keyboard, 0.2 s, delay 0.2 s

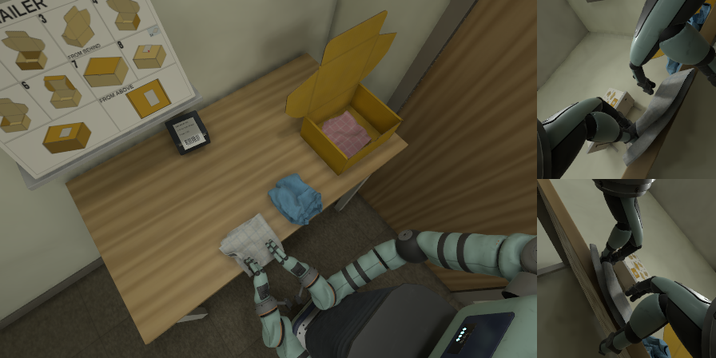R 51 904 172, -53 45 72, -50 -85 16, 75, tips 13 -5 105, 18 83 105, 3 82 105. L -33 878 125, -53 45 72, 1 85 -53, 0, tips 13 -33 106, 18 -45 106, 5 -43 108. Base. Camera 897, 3 91 42, 100 -3 0

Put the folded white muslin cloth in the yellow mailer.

R> x1 L> f2
